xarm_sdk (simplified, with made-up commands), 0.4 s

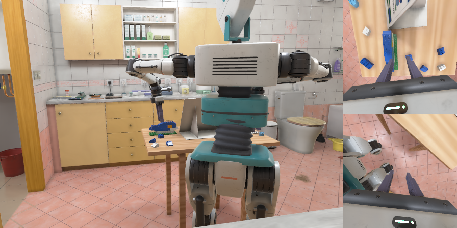R 259 -101 145, 0 0 -100, 83 -55 0, 46. L 467 501 116, 8 -11 -99, -83 -56 -1, 46. Base. Camera -1065 -57 475, 94 29 -19, 30 -95 -1
right.set_servo_cartesian([259.1, -100.6, 145.0, 180.0, 0.0, 56.3])
right.set_gripper_position(306)
left.set_servo_cartesian([467.0, 500.9, 115.9, -179.4, -7.8, -56.0])
left.set_gripper_position(306)
base.move(0.0, 0.0, 0.0)

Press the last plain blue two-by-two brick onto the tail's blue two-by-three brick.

right.set_servo_cartesian([258.8, -100.9, 145.1, 179.9, 0.0, 56.3])
left.set_servo_cartesian([426.6, 490.0, 61.3, -180.0, -1.3, -46.6])
